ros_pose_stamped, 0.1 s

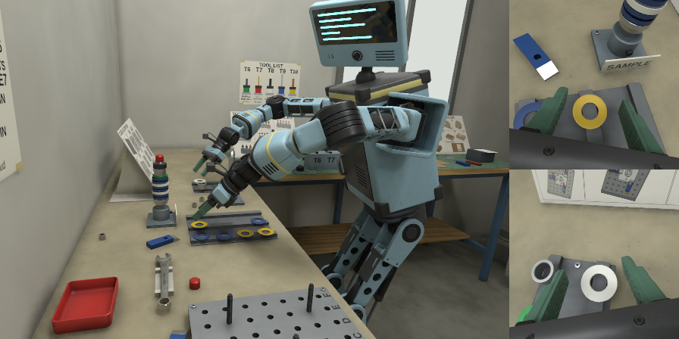R 673 -228 65, 62 35 -70, 49 -87 0, 67. L 655 228 61, 69 -16 -71, -23 -97 0, 64. Base. Camera 619 1209 463, -13 -96 -26, -99 12 4
right_pose: {position: {x: 0.6726, y: -0.2283, z: 0.0645}, orientation: {x: -0.893, y: -0.233, z: -0.373, w: 0.099}}
right_gripper: {position: 0.0674}
left_pose: {position: {x: 0.6549, y: 0.2278, z: 0.0612}, orientation: {x: 0.918, y: -0.108, z: 0.380, w: 0.042}}
left_gripper: {position: 0.0642}
base: {forward: 0.0000, left: 0.0000, turn_left: 0.000}

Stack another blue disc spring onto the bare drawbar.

right_pose: {position: {x: 0.6727, y: -0.2280, z: 0.0647}, orientation: {x: -0.893, y: -0.232, z: -0.373, w: 0.099}}
left_pose: {position: {x: 0.6549, y: 0.2267, z: 0.0432}, orientation: {x: 0.918, y: -0.108, z: 0.380, w: 0.042}}
base: {forward: 0.0002, left: 0.0000, turn_left: 0.000}
